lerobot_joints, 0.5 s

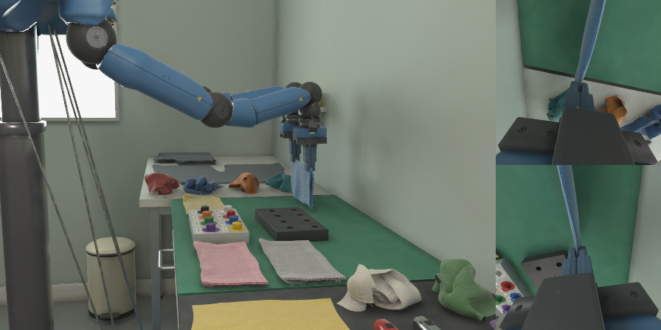R joints -14 56 48 -1 -103 -71, 709 -62 942, 3 0 -100, 100 -8 3, 5. L joints -8 59 42 0 -100 -87, 731 124 943, 3 0 -100, -100 9 -3, 5. Torso joints 628. Base. Camera 116 -1472 1181, 27 95 -15, 96 -27 1
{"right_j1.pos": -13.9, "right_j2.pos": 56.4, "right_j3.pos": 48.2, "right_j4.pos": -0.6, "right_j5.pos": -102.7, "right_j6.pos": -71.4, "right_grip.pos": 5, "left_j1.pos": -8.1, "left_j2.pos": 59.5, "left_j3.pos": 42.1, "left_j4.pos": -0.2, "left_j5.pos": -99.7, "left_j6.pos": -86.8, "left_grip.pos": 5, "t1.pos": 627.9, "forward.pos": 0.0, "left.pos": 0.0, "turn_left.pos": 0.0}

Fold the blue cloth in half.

{"right_j1.pos": -15.7, "right_j2.pos": 45.1, "right_j3.pos": 69.3, "right_j4.pos": -2.9, "right_j5.pos": -107.7, "right_j6.pos": -70.5, "right_grip.pos": 0, "left_j1.pos": -8.6, "left_j2.pos": 45.8, "left_j3.pos": 68.0, "left_j4.pos": -0.7, "left_j5.pos": -106.6, "left_j6.pos": -86.1, "left_grip.pos": 0, "t1.pos": 628.0, "forward.pos": 0.0, "left.pos": 0.2, "turn_left.pos": 0.0}
